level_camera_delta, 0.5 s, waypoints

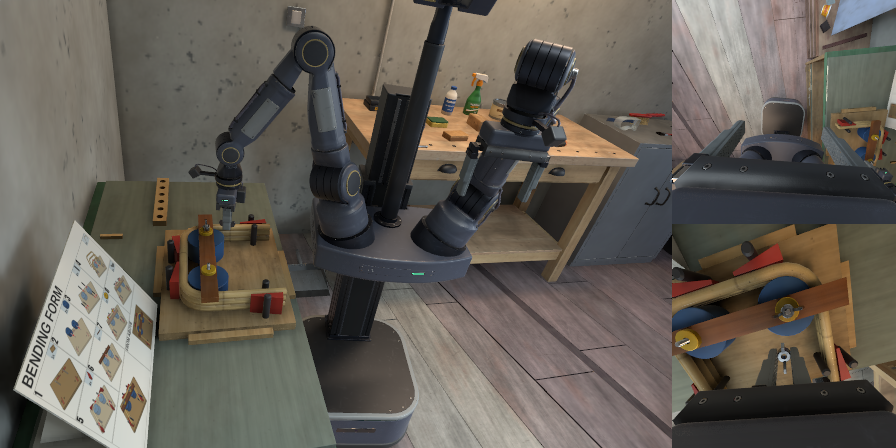R -187 712 1038, 0 100 0, -7 0 100, 17. L 346 342 713, 0 100 0, -100 0 -9, 110. Base. Camera 1601, 9 54 84, 99 -16 0

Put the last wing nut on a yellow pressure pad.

R490470363500428500483 L500500499 B500500500
